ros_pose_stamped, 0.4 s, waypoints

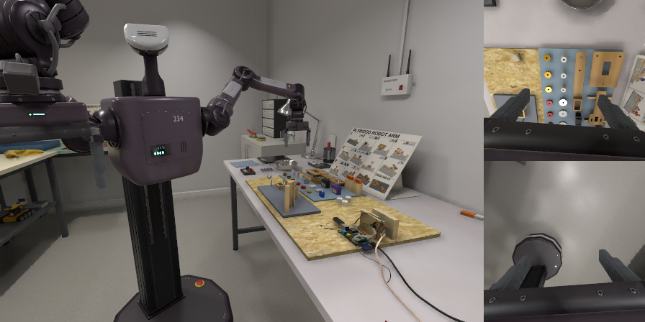R 425 -323 299, 0 0 -100, 0 -100 0, 110. L 128 718 196, 7 -6 -100, 56 83 -1, 110. Base. Camera 847 -339 410, -72 66 -23, 68 73 -3
right_pose: {position: {x: 0.4251, y: -0.3226, z: 0.2986}, orientation: {x: -1.000, y: 0.000, z: 0.001, w: 0.000}}
right_gripper: {position: 0.1100}
left_pose: {position: {x: 0.1280, y: 0.7184, z: 0.1957}, orientation: {x: 0.290, y: 0.956, z: -0.018, w: 0.044}}
left_gripper: {position: 0.1100}
base: {forward: 0.0000, left: 0.0000, turn_left: 0.000}

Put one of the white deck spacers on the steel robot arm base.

right_pose: {position: {x: 0.4250, y: -0.3226, z: 0.2983}, orientation: {x: -1.000, y: 0.000, z: 0.000, w: 0.001}}
left_pose: {position: {x: 0.1016, y: 0.7309, z: 0.2061}, orientation: {x: 0.257, y: 0.966, z: 0.000, w: 0.000}}
base: {forward: 0.0000, left: -0.0001, turn_left: 0.000}
